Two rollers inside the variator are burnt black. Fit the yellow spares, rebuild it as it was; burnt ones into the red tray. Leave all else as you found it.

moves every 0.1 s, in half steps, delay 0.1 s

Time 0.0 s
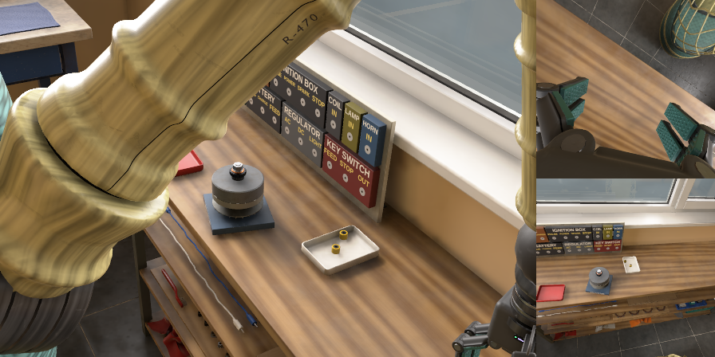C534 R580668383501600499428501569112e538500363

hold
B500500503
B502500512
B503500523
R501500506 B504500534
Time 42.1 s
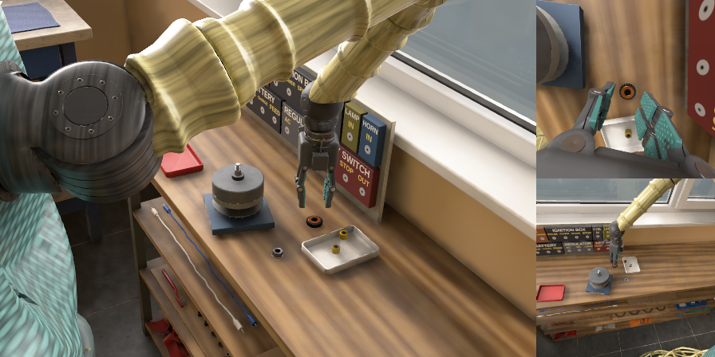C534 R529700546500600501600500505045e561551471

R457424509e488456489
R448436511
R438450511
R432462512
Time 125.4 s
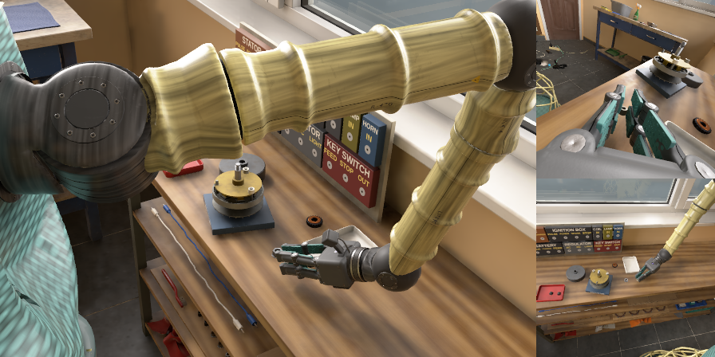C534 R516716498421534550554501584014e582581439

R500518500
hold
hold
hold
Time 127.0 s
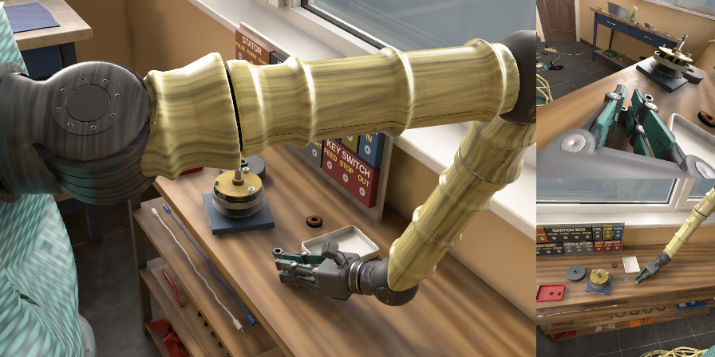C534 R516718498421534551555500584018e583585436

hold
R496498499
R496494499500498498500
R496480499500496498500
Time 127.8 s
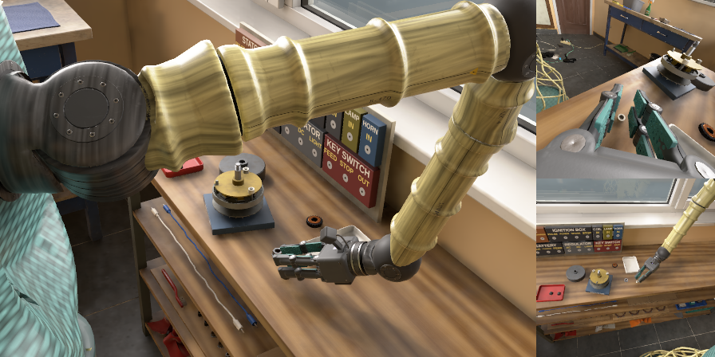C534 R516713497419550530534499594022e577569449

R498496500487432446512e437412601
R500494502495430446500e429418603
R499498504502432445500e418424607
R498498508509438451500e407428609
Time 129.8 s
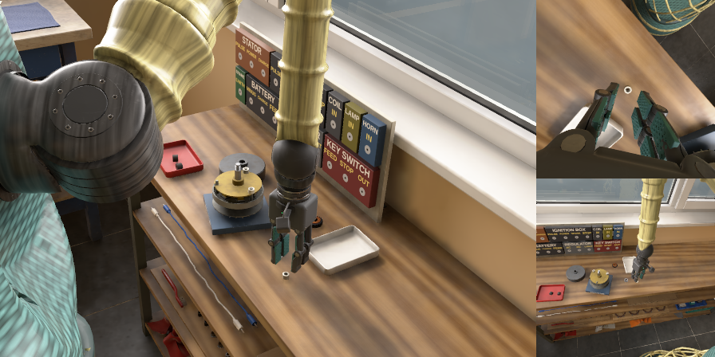C534 R516713501500600500416500555034e516535508

hold
R500518502500500500487
R501538504
R503540503
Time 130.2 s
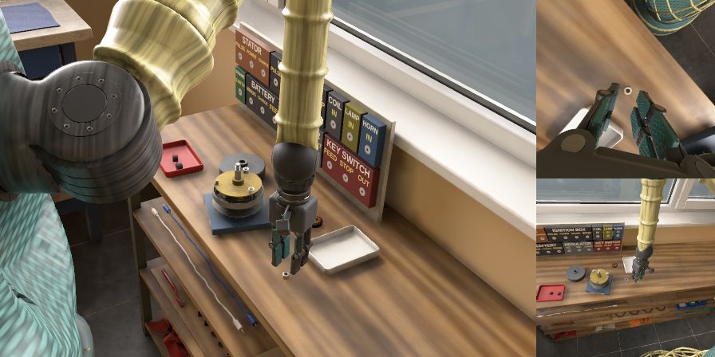C534 R516717502500600500416500555021e516539510

R502528502
R498512498
hold
R498498500
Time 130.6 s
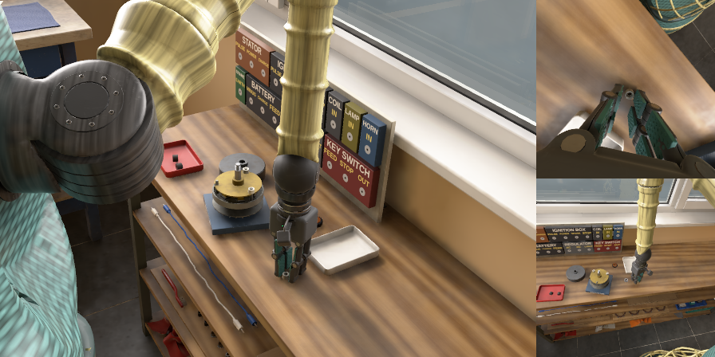C534 R517720502500600500416500555021e517543511

R498500500500500500491
hold
R500500500
hold
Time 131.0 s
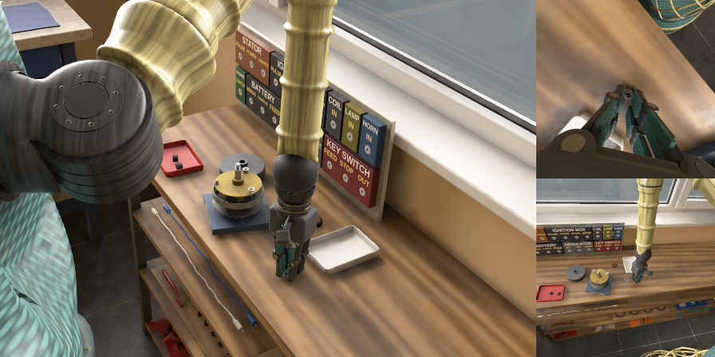C534 R517721502500600500416500555014e517543511

hold
hold
R498474502500490500500
R495446503500480500500
R490430508500470500500
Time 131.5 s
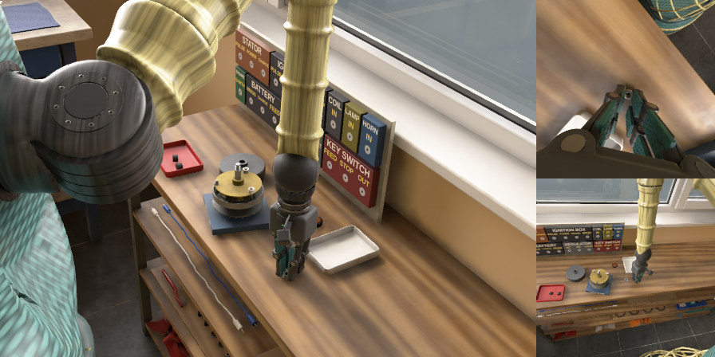C534 R517717502500600500414500550014e516537509

R484428515500462500500
R476432526500456500500
R470440534500452500500
R464450541500450500500
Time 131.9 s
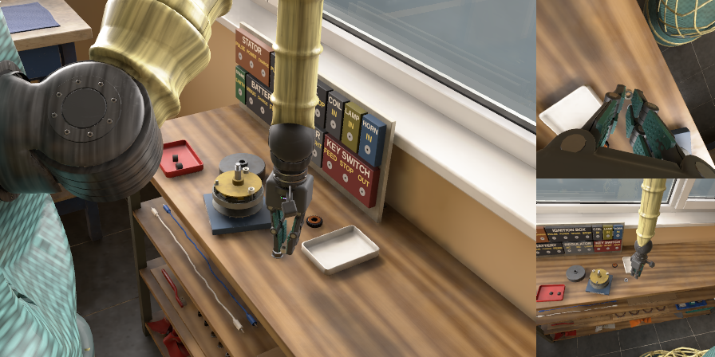C534 R513703506500600500404500527014e511525505

R459456546500446500500
R451464557500438500500
R443470565500432500500
R437478574500426500500e482490500
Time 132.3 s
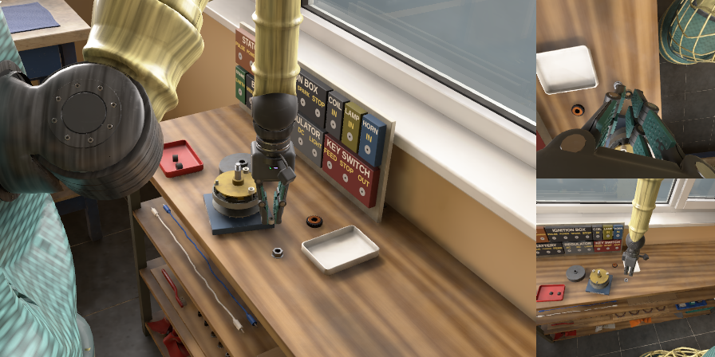C534 R503693518500600500402500478014e500515503

R431486581500420500500
R427492584500420500500
R427498584500424502500
R427502584502430502500
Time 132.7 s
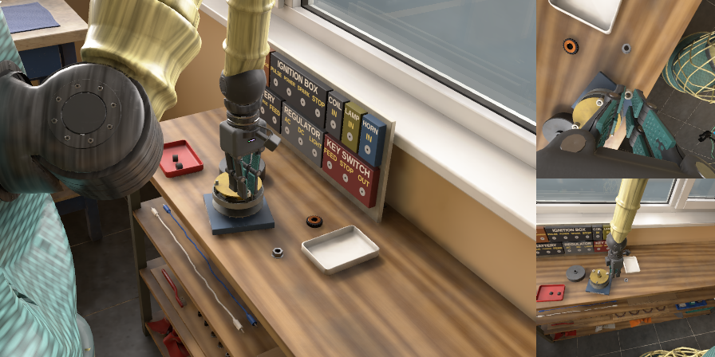C534 R487690535501600499432500427014e500517505

R432504577502440502500
R448510560500456500500
R467518538500472500500
R482514517
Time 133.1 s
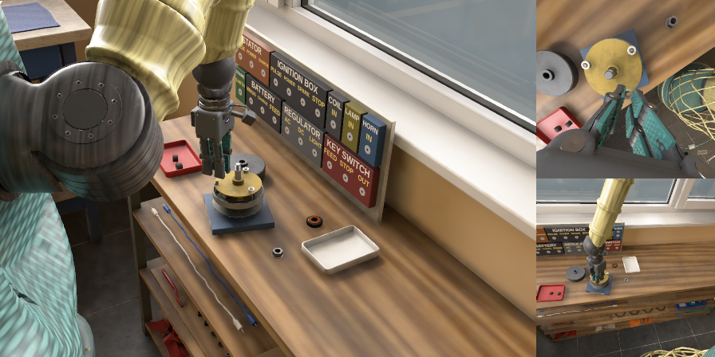C534 R474692550501600499466499406014e501525510

R495504503502498502500
hold
hold
R498500500
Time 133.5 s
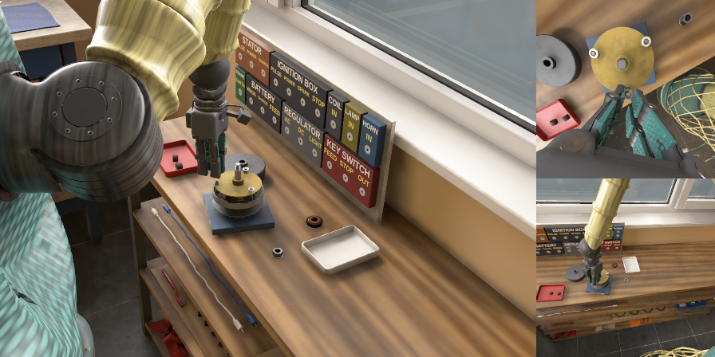C534 R473693551500600500469500405014e501526510

hold
R498502500
R498506498
R498510500
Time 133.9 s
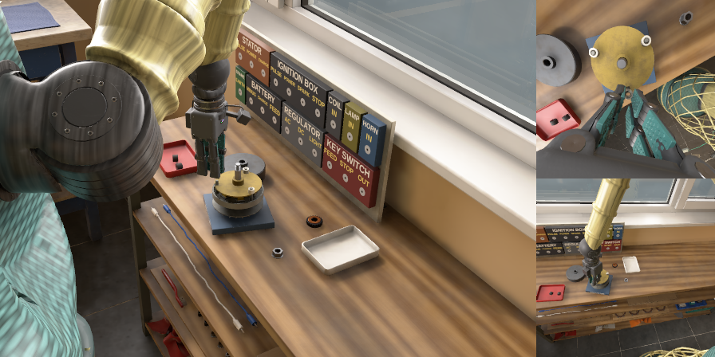C534 R473694552500600500469500405014e501526510

R498512500
R500510500
R500510500
R500510500
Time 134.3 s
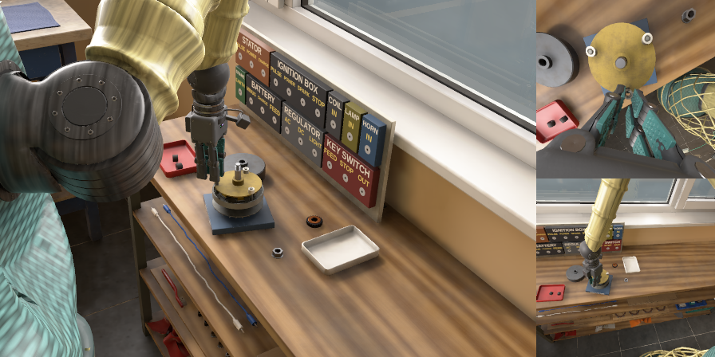C534 R473696551500600500469500405014e500528512

R500510500
R500510500
R500510500
hold
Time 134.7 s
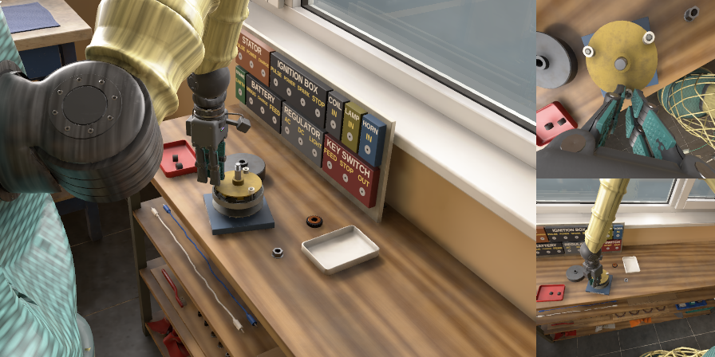C534 R473699551500600500469500405014e499530513

R498502500
hold
hold
R500498500500500500505
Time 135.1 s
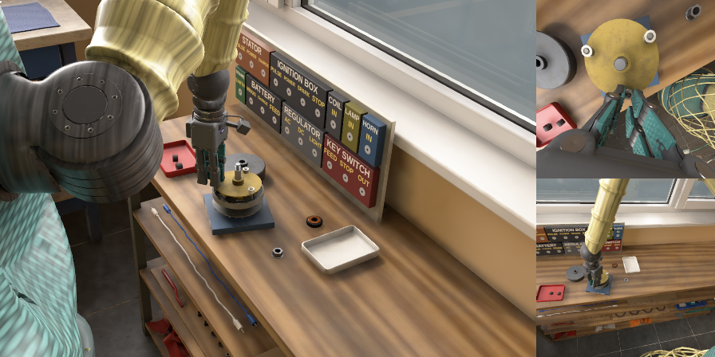C534 R473699551500600500469500405014e499530513

hold
R500498500
R498494500
R498476500
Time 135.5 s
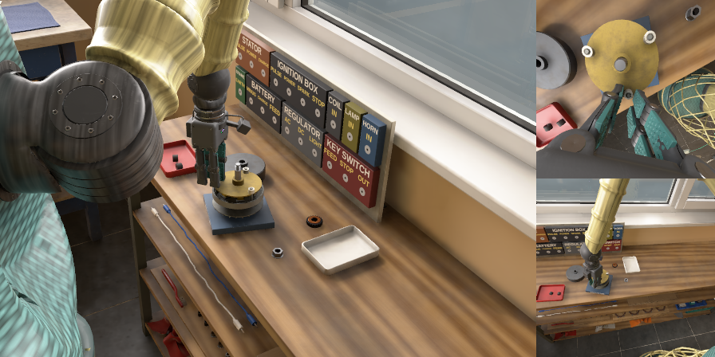C534 R473699551500600500469500405019e499529513

R502456498
R513444499e535466462
R525446499e546470457
R543458501e554480458
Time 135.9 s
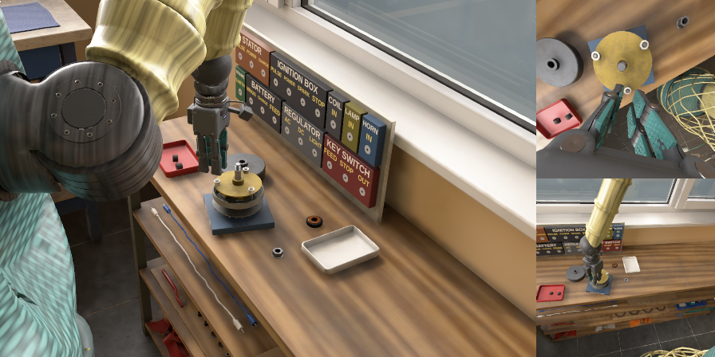C534 R476688551500600500469500405019e505522506

R554470504500500500517e560490460
R553484503
R543494501
R524498501
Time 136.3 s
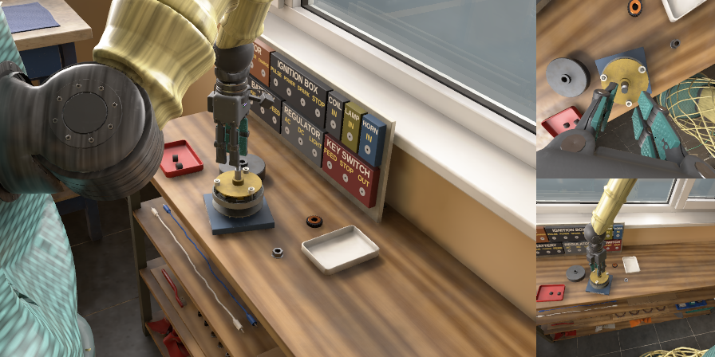C534 R487684552500600500469500405036e516522499

hold
hold
hold
R499488512500500500506
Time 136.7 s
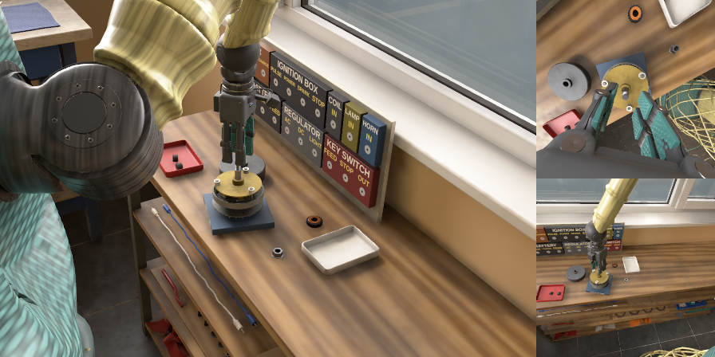C534 R488684552500600500469500405036e517522498

R501480533
R501484564
R499494590
R501502600
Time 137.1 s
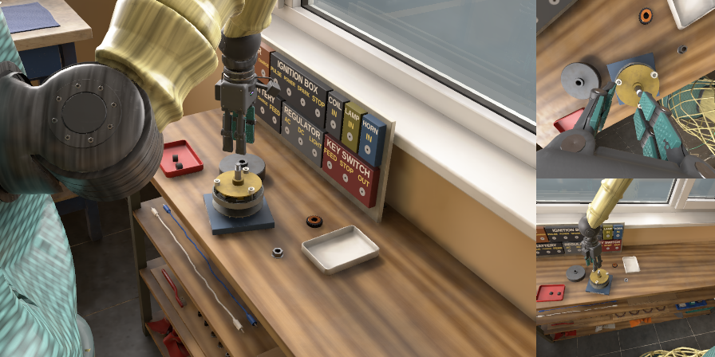C534 R488681562500600500469500405042e519523499

R501508598
R502518586e496558538
R500528574
R501542562
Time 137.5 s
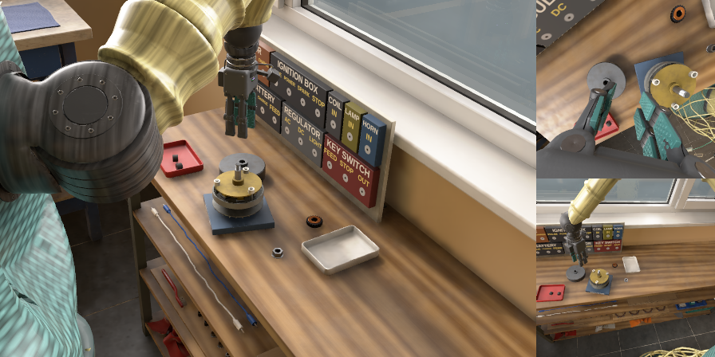C534 R488685584500600499469499405042e518538508

R499552551
R500564537
R500572527
R501568515
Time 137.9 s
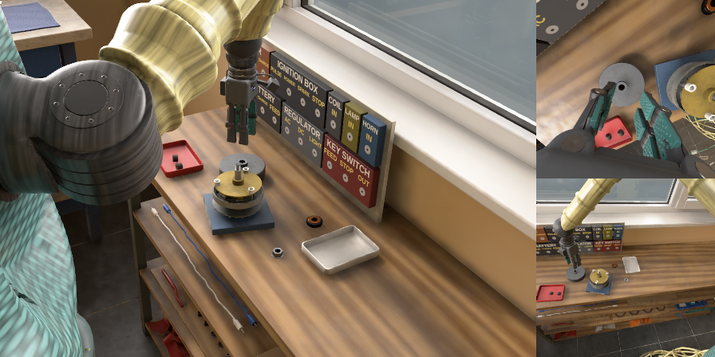C534 R488698594500600499469499405042e514551516

R499554506
R498530500
hold
hold
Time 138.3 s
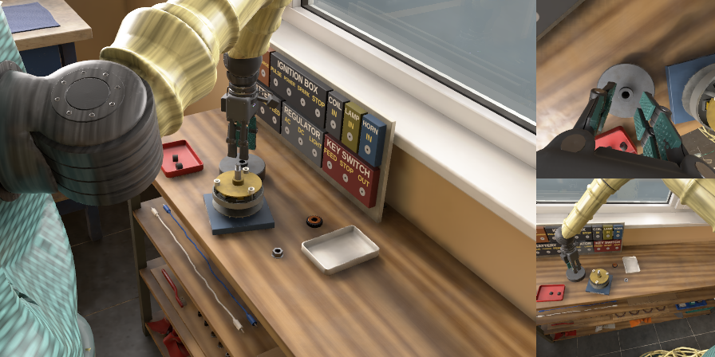C534 R488706594500600500469500405042e513557519

hold
R500516500500500500496
R502530500
R502530498e501524506
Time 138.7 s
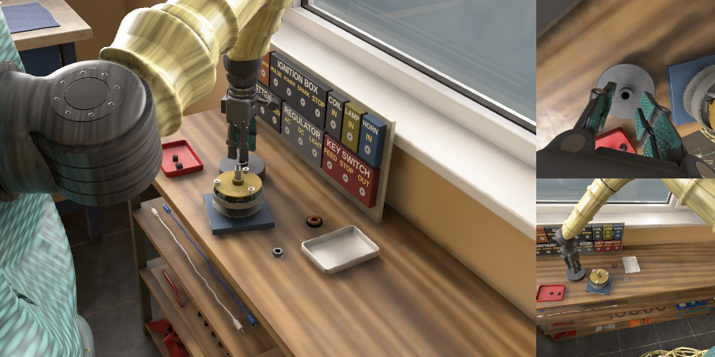C534 R488709594500600500469500405038e513559520

R500522498e501518504
R500516498e499512504
R498510500e497510505
R498506500e500506502
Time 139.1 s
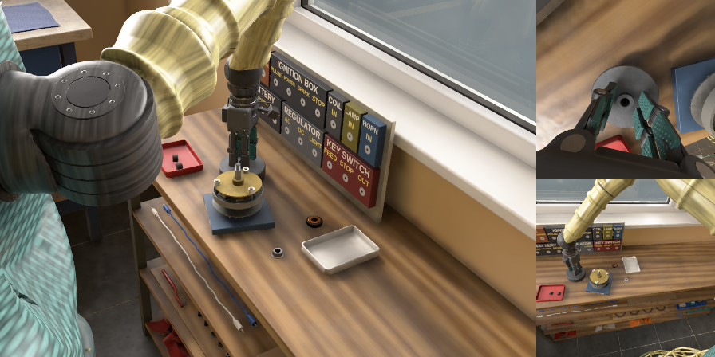C534 R488713594500600500469500405038e513562520

Re500502500
hold
R500498500500500498462
hold
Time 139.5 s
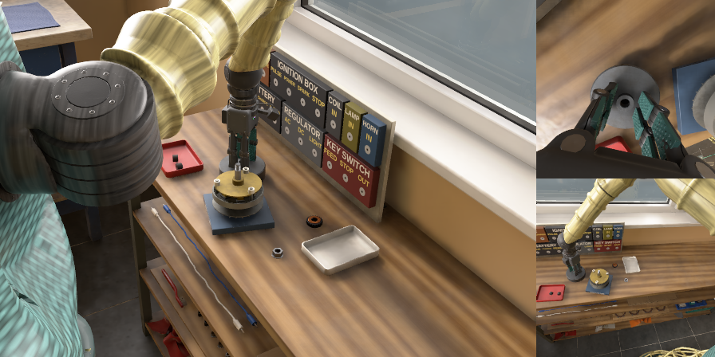C534 R489714594500600500469500405035e512562521

R498498500500500500500
hold
hold
hold
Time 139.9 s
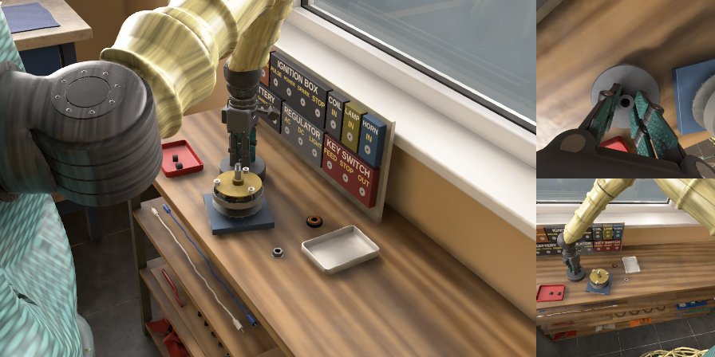C534 R489713594500600500469500405026e512562521

R498472500
R498442498
R497416493
R497406485e519434467
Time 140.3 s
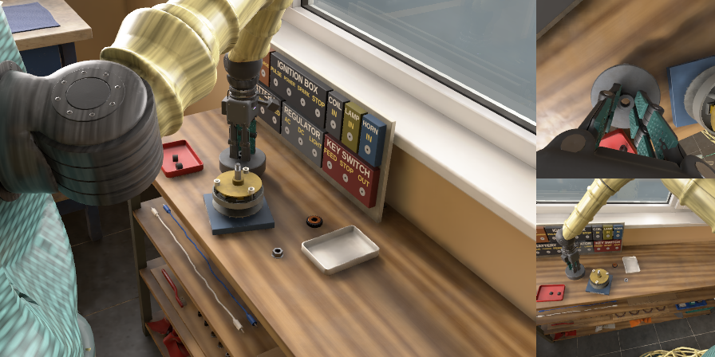C534 R489705594500600500469500405025e513558519

R498406479
R500414471
R498424461
R496430450
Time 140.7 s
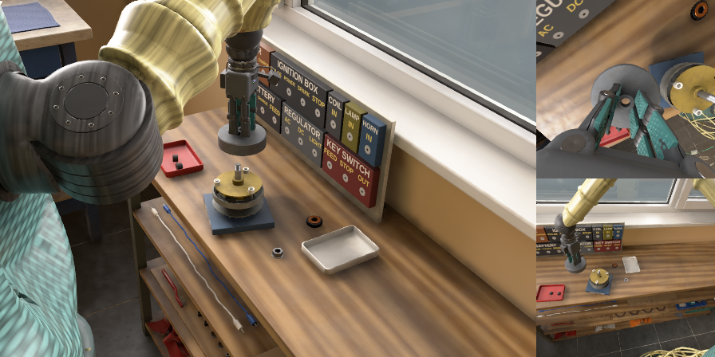C534 R488684588500600501469501405025e517538509

R497444440
R496460432
R498476426e517458461
R496486421e516462463
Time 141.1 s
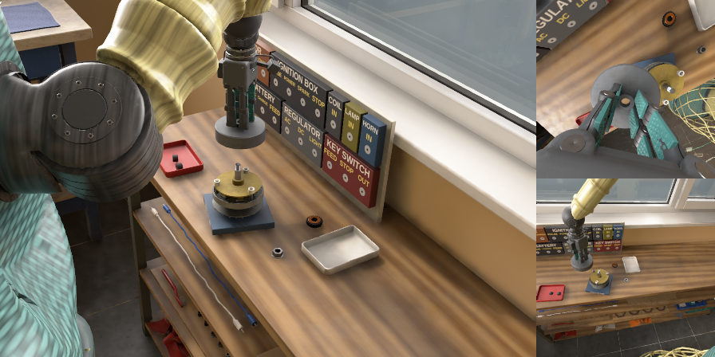C534 R488675573500600501469501405025e520526500

R499494412e508460465
R497500407
R496510425
R496518454
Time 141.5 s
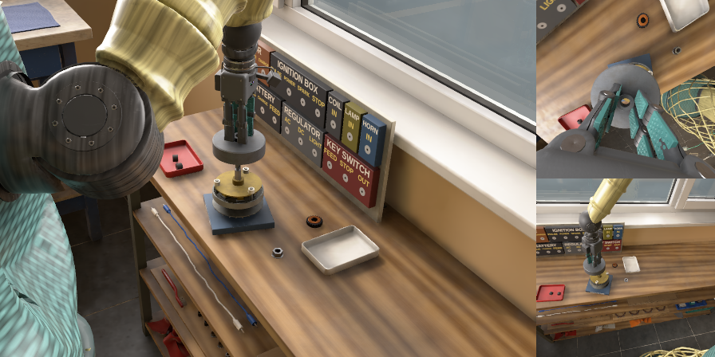C534 R488675556500600501469501405025e520519494

R500514482
R501506496
hold
hold
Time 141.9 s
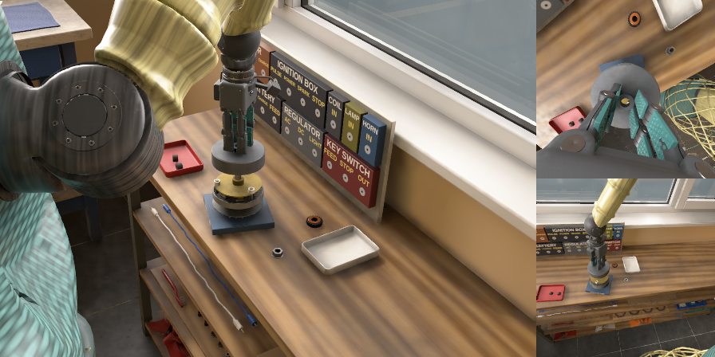C534 R488677553500600500469500405025e519518494

R498512500
R500530500
R500538498
R500536498
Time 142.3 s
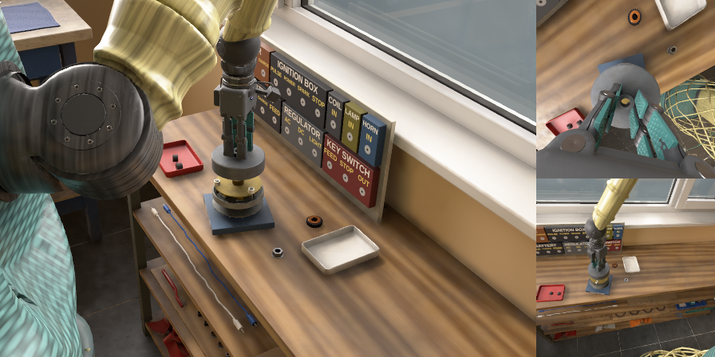C534 R488683552500600500469500405025e518521497

R500532500
R500534500
R500534500
R500536500
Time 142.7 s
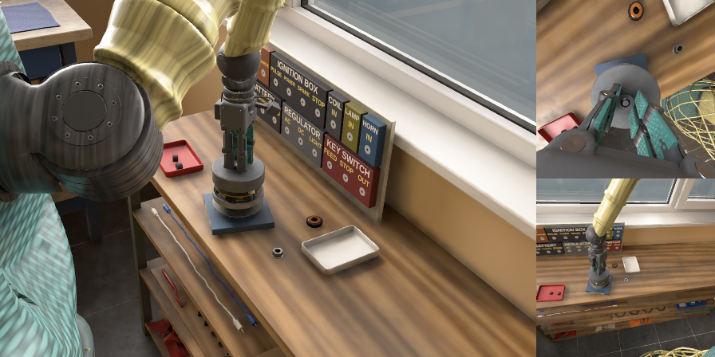C534 R488690552500600500469500405025e516526502

R500530500
R502524498
R502512498
hold
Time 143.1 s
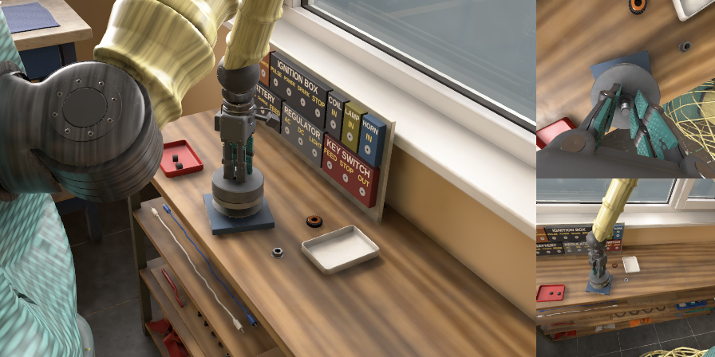C534 R488696552500600500469500405025e514529506

hold
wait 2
R502500500500500500513
hold
R502498500
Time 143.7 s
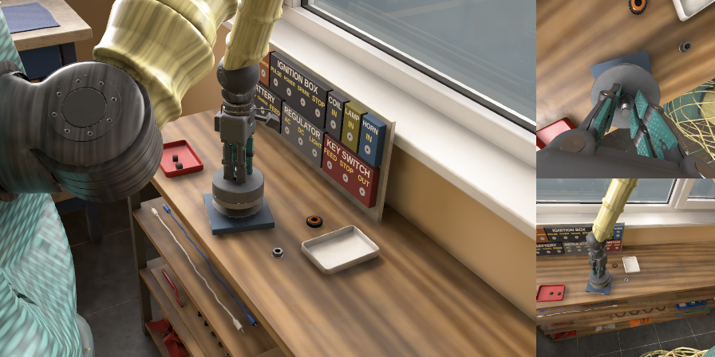C534 R488696552500600500469500405027e514530506

R500492500
R498470500e510482482
R498448498e519468467
R507440495500498500500e525466458
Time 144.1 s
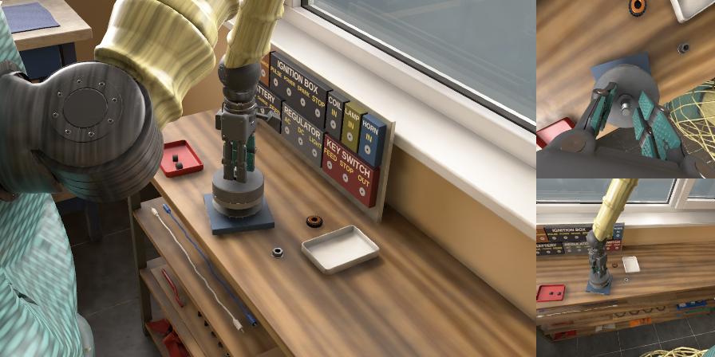C534 R488691553500600500469500405039e516526502

R520446494500494500500e534472456
R547462492498490500500e554488450
R574478487498486500510e571502446
R589494484500484500500e577514445
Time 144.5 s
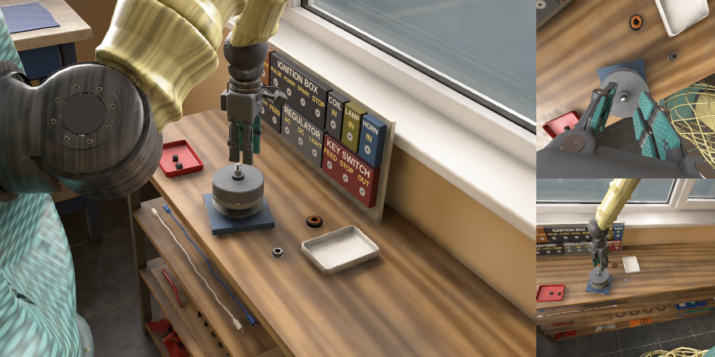C534 R496681551500600500474500403039e528522491

R589504484500482500500
R583516483500482500500
R574526487500484500500
R566536488500484498500
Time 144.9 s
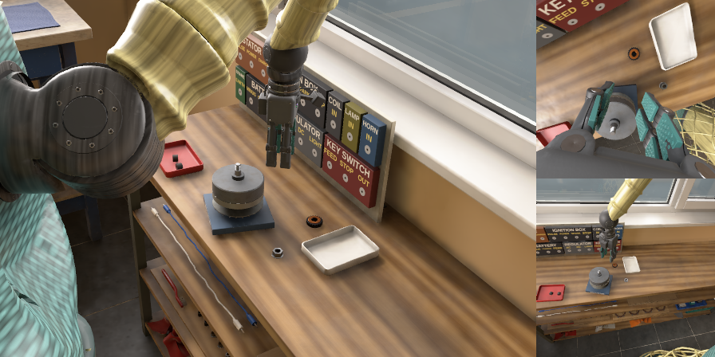C534 R515683548499600500487500401049e542529481

R557546490500484498500
R547556490500484500500e531548498
R539564492500486500500e527554506
R528572496500486498500e514556521
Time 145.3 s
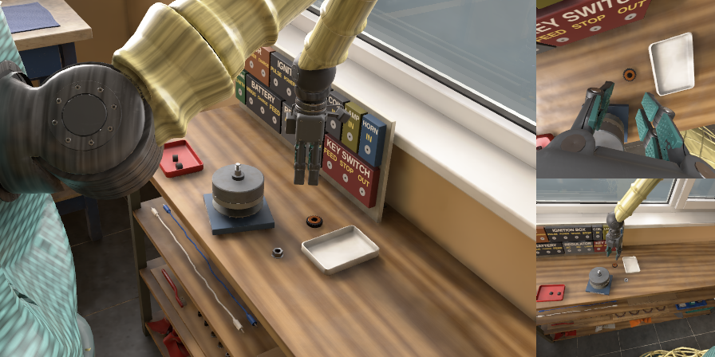C534 R527694546499600500499500400049e550539480

R519578498500486498500e506556530
R509570498500488498500e500550531
R502554498502492500500e497538524
R500528500e497520514
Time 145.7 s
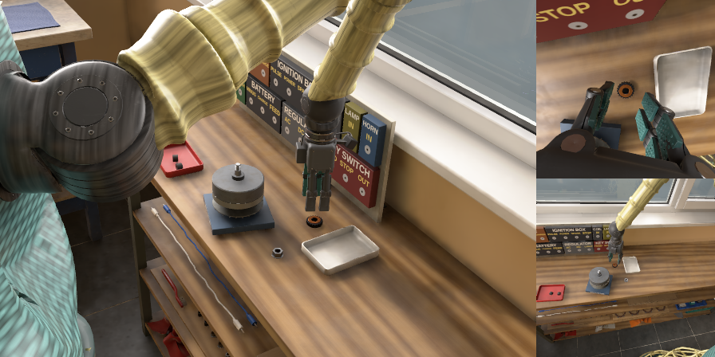C534 R531710546500600499509499400049e550550486

R500508498e499508506
Re498498502
hold
R498502500500500498496
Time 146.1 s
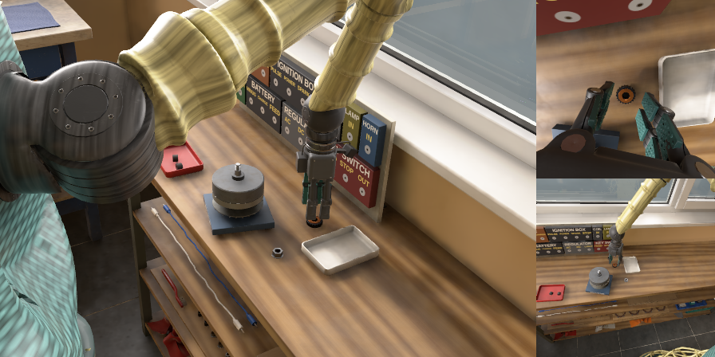C534 R531712545500600500510500400049e550551487

R500518500
R500536498
R500536498e504530511
R502526498e505524505
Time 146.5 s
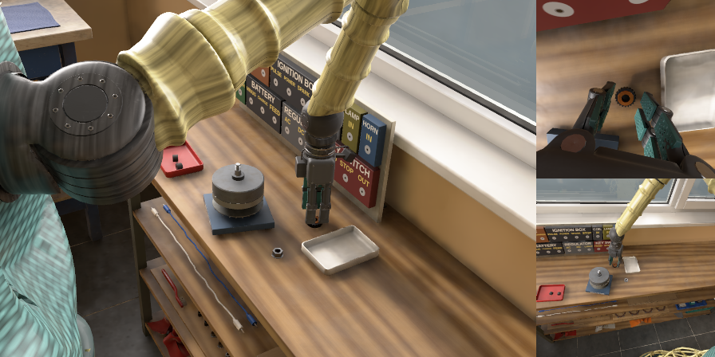C534 R531718545500600500510500400045e549555490

R500512498e501512504
R498502500e500504502
Re500500500
R498500500500500500460
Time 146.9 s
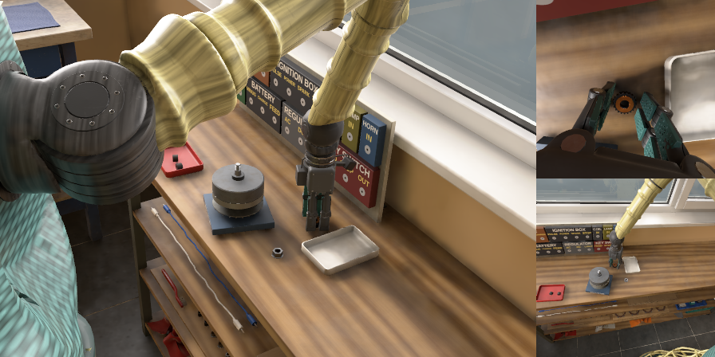C534 R532720545500600500510500400045e549556490

R498500500500500500460
R500500500500500500460
hold
R498498500
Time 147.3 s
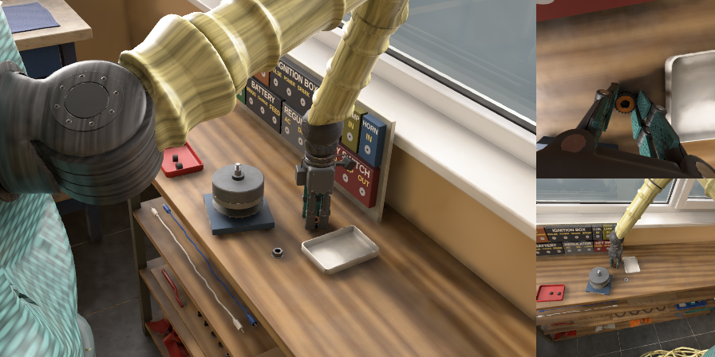C534 R532721545500600500510500400032e549557490

hold
hold
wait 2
R498468500500496500500
R496436499500492500500
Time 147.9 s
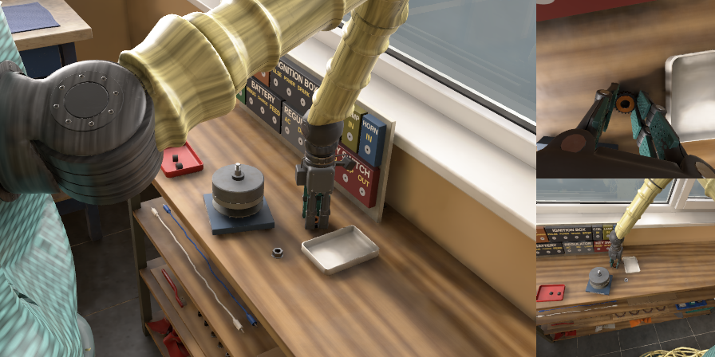C534 R532718545500600500511500401032e550555489

R487410501500488500500
R477400501498484500500
R466404505498480500500
R458416507498480500500e500454469
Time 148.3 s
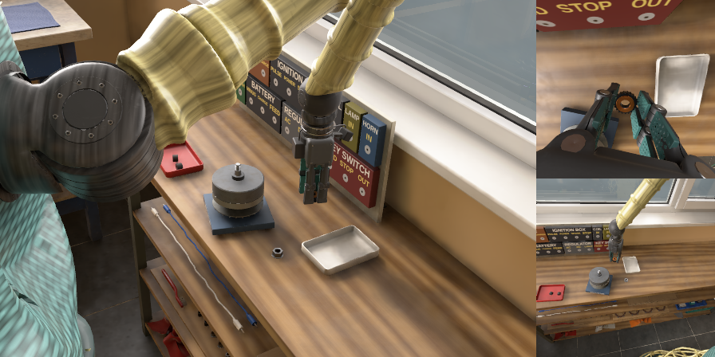C534 R527698546501600500522500403032e550541481

R447432509500482502500e494464482
R438446511500482502500e482470500
R425462515500480500500e470476518
R410474518500480500500e460480532
